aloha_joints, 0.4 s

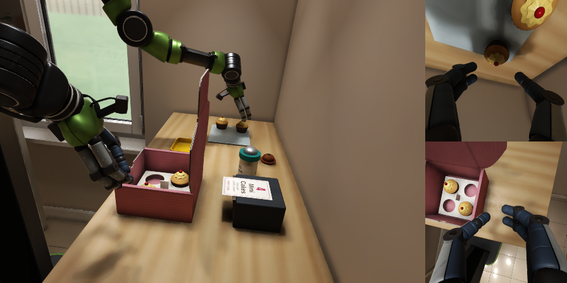R joints -1 -13 112 49 -91 62, 443 -99 163, 42 22 -88, 41 -91 -3, 20, tips 0 -19 145, 12 18 147, -12 18 147. L joints 30 26 53 -45 -58 -70, 599 583 90, 39 16 -91, -39 92 0, 66, tips 0 42 145, 12 -41 146, -12 -41 146. Torso joints 835. Base. Camera 672 -443 418, -17 89 -42, 97 22 8
[0.517, 0.447, 0.933, -0.782, -1.016, -1.226, 0.52, 0.000, 0.042, 0.145, 0.012, -0.041, 0.146, -0.012, -0.041, 0.146, -0.025, -0.227, 1.953, 0.852, -1.595, 1.082, 0.16, 0.000, -0.019, 0.145, 0.012, 0.018, 0.147, -0.012, 0.018, 0.147, 0.835, 0.000, 0.000, 0.000]

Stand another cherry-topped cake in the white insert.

[0.518, 0.456, 0.887, -0.795, -0.988, -1.200, 0.52, 0.000, 0.042, 0.145, 0.012, -0.041, 0.146, -0.012, -0.041, 0.146, -0.025, -0.227, 1.952, 0.852, -1.595, 1.082, 0.15, 0.000, -0.019, 0.145, 0.012, 0.018, 0.147, -0.012, 0.017, 0.146, 0.835, 0.000, 0.000, 0.000]
